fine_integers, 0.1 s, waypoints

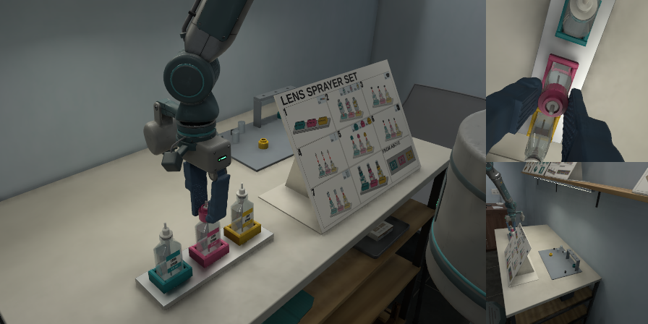R 474 339 112, 0 0 -100, 100 -1 0, 27. Base. Camera 2 714 532, 61 -63 -48, -72 -70 -1
47375,33889,11209,22273,22112,-7,2728,0,0,0

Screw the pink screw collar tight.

47377,33718,11215,23908,20324,-28,3738,107,7,1
